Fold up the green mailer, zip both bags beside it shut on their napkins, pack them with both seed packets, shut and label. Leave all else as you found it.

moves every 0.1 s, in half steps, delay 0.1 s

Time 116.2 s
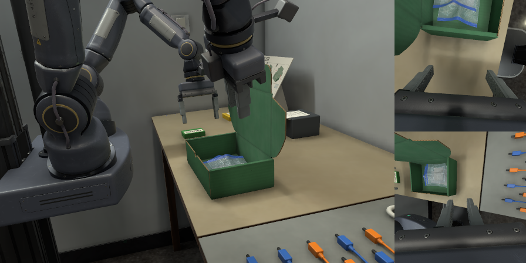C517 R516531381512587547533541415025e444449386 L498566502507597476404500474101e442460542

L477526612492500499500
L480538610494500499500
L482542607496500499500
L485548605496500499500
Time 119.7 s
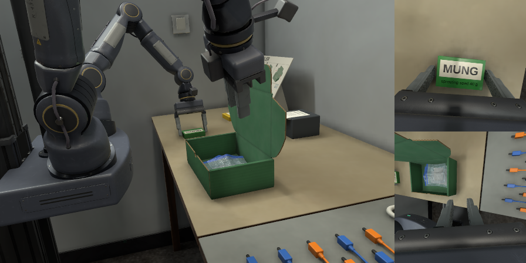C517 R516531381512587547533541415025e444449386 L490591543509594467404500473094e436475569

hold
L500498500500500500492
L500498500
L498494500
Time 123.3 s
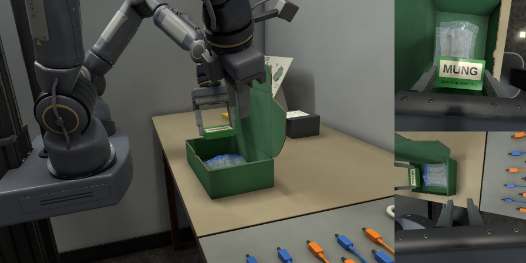C517 R516531381512587547533541415025e444449386 L511566457508594467403499475083e460466522

L525540411
L514570448
L506592481
L500584500
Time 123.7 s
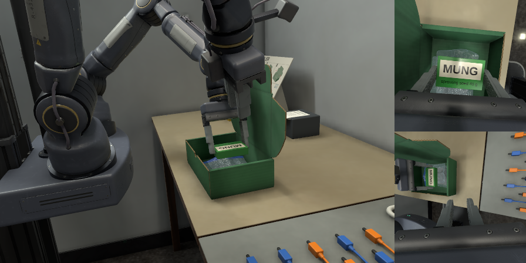C517 R516531381512587547533541415025e444449386 L516575439508594468403499475083e469475507

L497556504
L497528504
hold
L498500502
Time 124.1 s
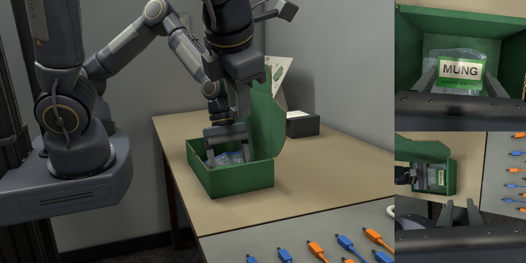C517 R516531381512587547533541415025e444449386 L517588438508594467403500475083e474482504

hold
L498498502500500500517
L498498502
hold
hold
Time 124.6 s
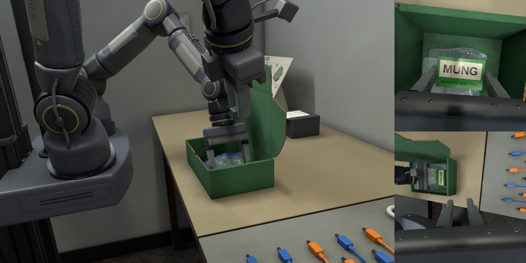C517 R516531381512587547533541415025e444449386 L517589439508594467403500475085e474482504

hold
hold
L498490502
L498444502
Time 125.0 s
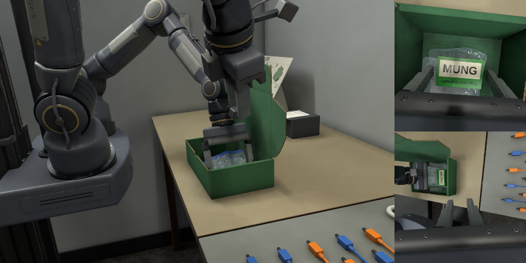C517 R516531381512587547533541415025e444449386 L517589438508594467403500475100e474482504

L495398503
L484390521500492500500
L471414546500482500500
L467450581500472500500
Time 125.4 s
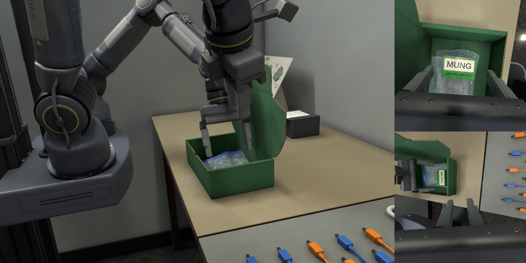C517 R516531381512587547533541415025e444449386 L515571440509594467404500473100e467472508

L465482612500462500500
L467498622500456500500
L467500622500456500500
L467500624500456500500
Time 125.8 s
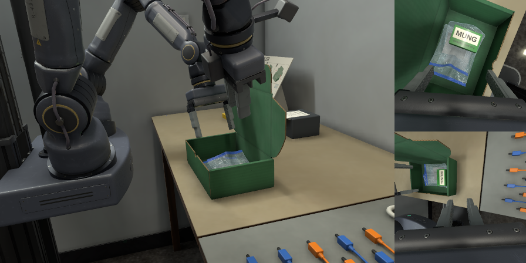C517 R516531381512587547533541415025e444449386 L508565462518594471415500448100e453460519

L467500626500456500500
L464500628500456502500
L465500626502456502500
L467500622502458500500
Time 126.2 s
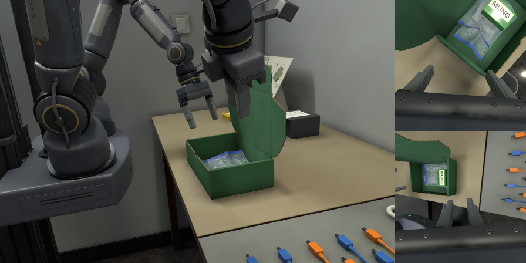C517 R516531381512587547533541415025e444449386 L501565489526594478437499422100e439453529

L471502627502458500500
L489506624500460500500
L512510624500464500500
L534514622502470500500
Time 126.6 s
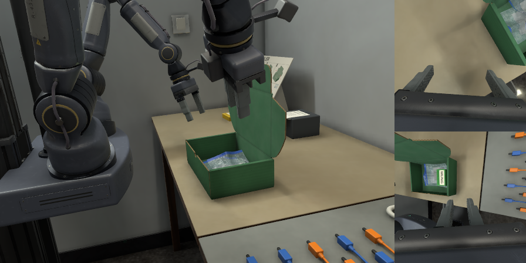C517 R516531381512587547533541415025e444449386 L496566516532594487464499407100e428451536

L548518617502474500500
L555520612502476500500
L556520614502476500500
L557518612500476498500
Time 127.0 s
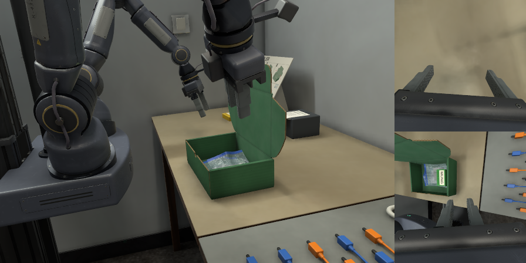C517 R516531381512587547533541415025e444449386 L506570542533594495485500401100e434456543

L556518614500476498500
L556518614502476500500
L557518612502476500500
L557520612500476498500
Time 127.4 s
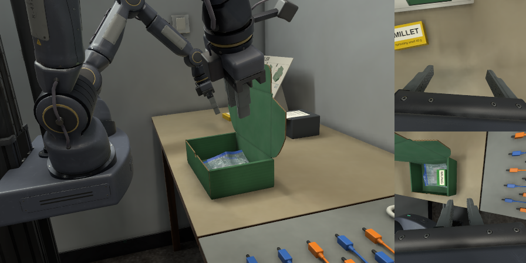C517 R516531381512587547533541415025e444449386 L518574567533594501503500400100e444465551

L553520609500476498500
L552528603500476498500
L546534590502480498500
L526524556502488498500
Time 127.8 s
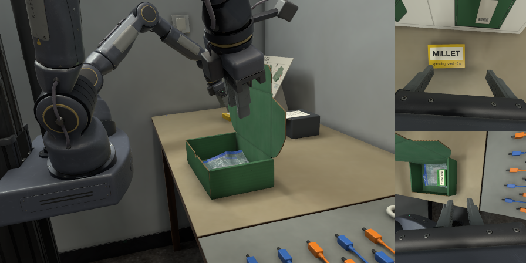C517 R516531381512587547533541415025e444449386 L530580591533594507521500402100e454479558

L507506518
hold
hold
L500500498
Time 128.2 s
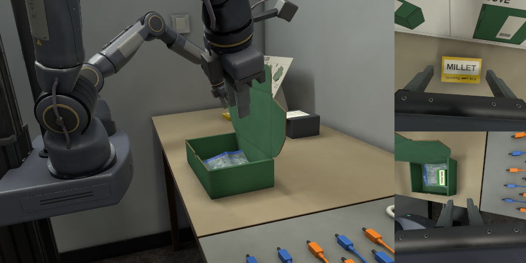C517 R516531381512587547533541415025e444449386 L534583599533594509526500403100e457485560

hold
L500506498500500500510
L500520498
L502532498
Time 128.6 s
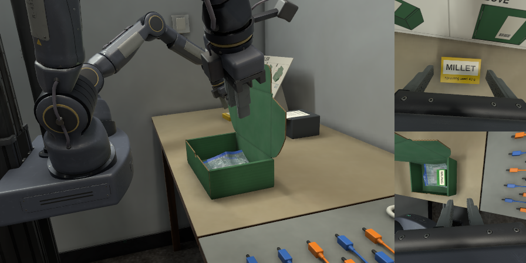C517 R516531381512587547533541415025e444449386 L534584598533594509526500403100e458486560

L502536498500498500500
L502526498
L500510498
L498500500
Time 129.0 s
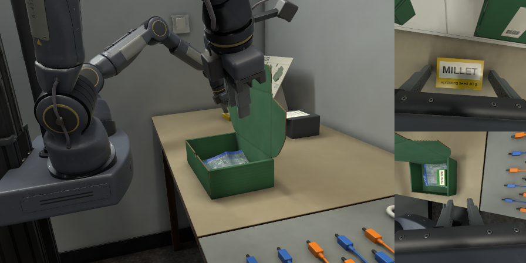C517 R516531381512587547533541415025e444449386 L535591598532594509527500404110e460490561

hold
L498498500
hold
hold
L498496498
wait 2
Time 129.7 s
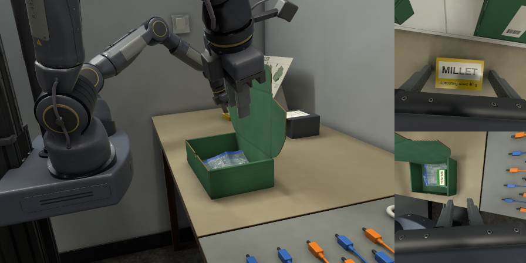C517 R516531381512587547533541415025e444449386 L535591598533594509527500404110e460490561

hold
L498498500500500500492
hold
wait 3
L498500500500500500492
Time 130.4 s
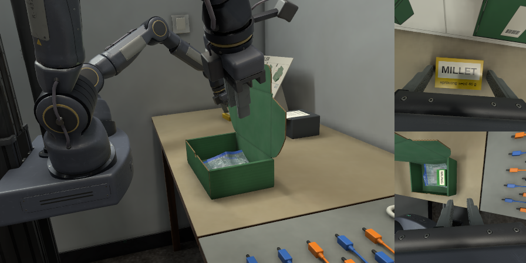C517 R516531381512587547533541415025e444449386 L535591598532594509527500404102e460490561

hold
L500498500500500500492
hold
L498498500500500498492
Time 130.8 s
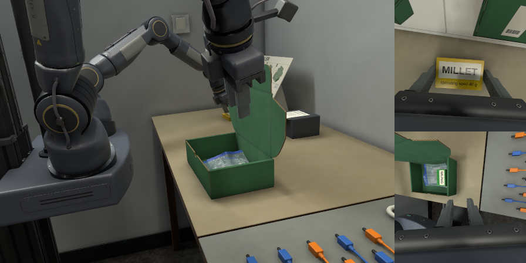C517 R516531381512587547533541415025e444449386 L535591598532594509527500404086e460490561

hold
L498500502500500500500
L498482500
L498448500500500500492
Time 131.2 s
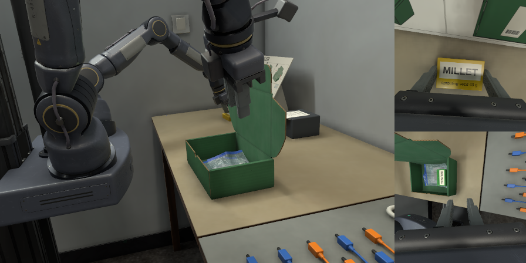C517 R516531381512587547533541415025e444449386 L535591598533594509527500404084e460490561

L498424500
L498416500
L498436500
L498468500
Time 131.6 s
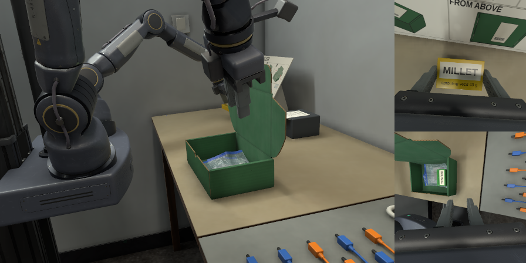C517 R516531381512587547533541415025e444449386 L535577598533594510527500404083e456483559

hold
L500498500
hold
L488492477500512500500
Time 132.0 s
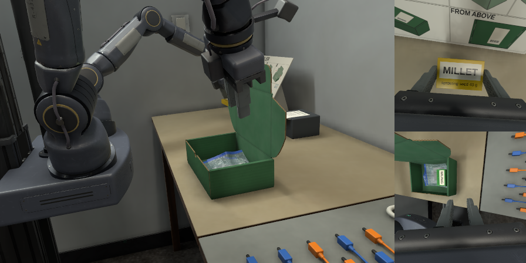C517 R516531381512587547533541415025e444449386 L535573598533594509527500404083e456481558

L470484440500534500500
L455480410500550500500
L448484397498558500500
L446488396498560500500
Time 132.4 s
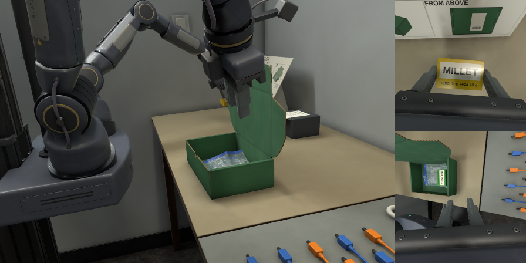C517 R516531381512587547533541415025e444449386 L530571586534594502505501400083e449474558

L444490394500560502500
L446492396500560502500
L444492394500562500500
L444490396498560500500
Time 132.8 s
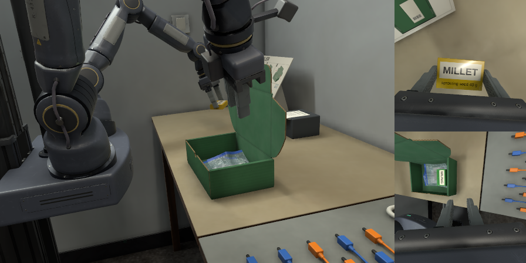C517 R516531381512587547533541415025e444449386 L518569563531594487461501408083e438467557

L442490396498558502500
L442492398500558502500
L442492396500560500500
L447490399498558500500
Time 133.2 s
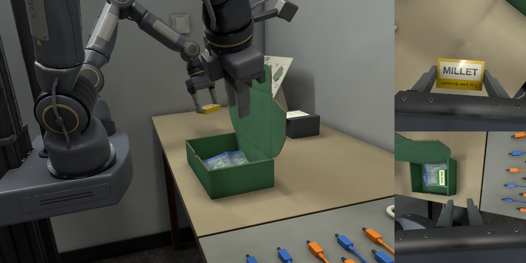C517 R516531381512587547533541415025e444449386 L506567541522594475424500434083e432462556

L452492394498554502500
L469494393500544502500
L488494388500530500500
L506496389500516500500
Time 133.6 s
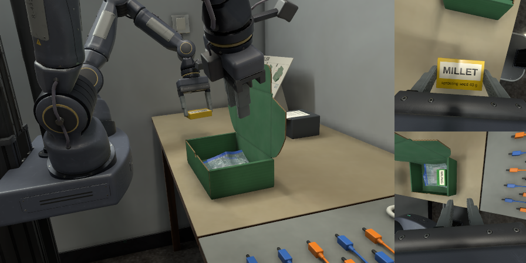C517 R516531381512587547533541415025e444449386 L497565518511594468405500469083e432461553

L520498392
L527498395498502500500
L530498394
L531498396e555506435
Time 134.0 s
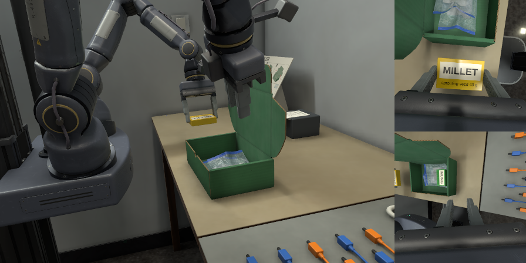C517 R516531381512587547533541415025e444449386 L501565494508594467403500476083e443461545

L530500394e552508428
L529510398e553518433
L527528407
L521554429
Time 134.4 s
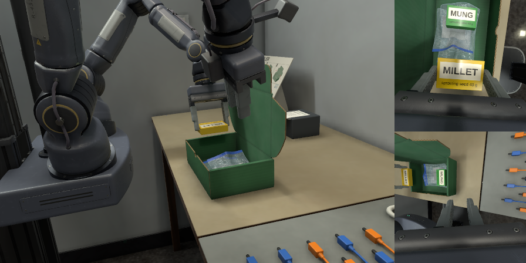C517 R516531381512587547533541415025e444449386 L508566470507594467403499476083e455464530

L509586463
L501590492
L498570502
L497542504
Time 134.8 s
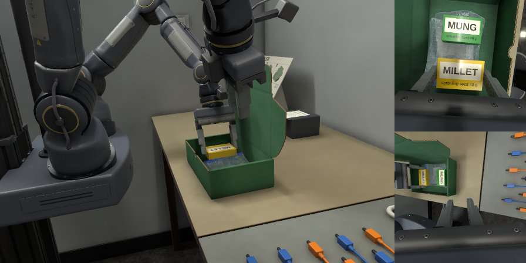C517 R516531381512587547533541415025e444449386 L511582460508594467403499476083e467473521

L495516503
L497502504
hold
hold
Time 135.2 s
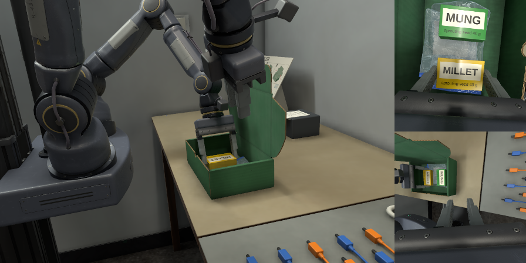C517 R516531381512587547533541415025e444449386 L511588460508594467403500476083e470476520

hold
hold
hold
L497498504
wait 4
R501510508506518523540 L498500500500500500517
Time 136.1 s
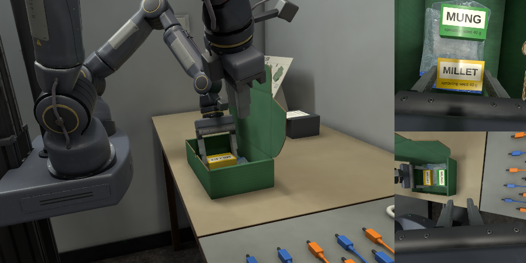C517 R516531381512587547533541415025e444449386 L511588461508594467403500476083e469476520

R501522516510538547500 L498492502
R505526519512546557500 L500450502
R503522519512546557500 L495404505
R501520518512544555500 L481390517500498500500
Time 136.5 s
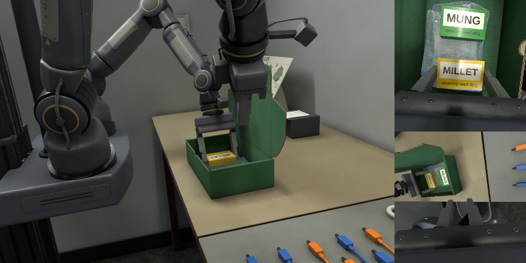C517 R517535384498586551500551414028e455452388 L511584461508594467403500476083e467474521

R503522519512544555500 L468398533499492504500
R505522519512544555500 L465426546494470513500
R506522521512546557500 L466450553487446524500
R508520522512546555500 L473470550486434530500
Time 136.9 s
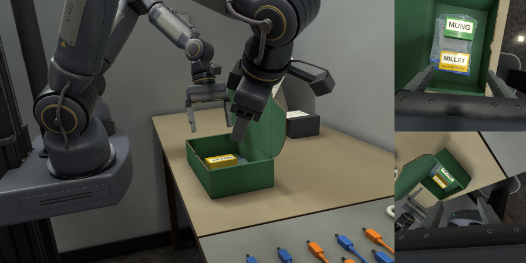C517 R518540388483576562451548427065e470459389 L506563467508594466406495466100e453462529

R508520522513544553500 L480480543486432530500
R512520521512544555500 L483484538486430530500
R520520522512544555500 L485484538486432530500
R542520528510538547500 L485484540484432530500
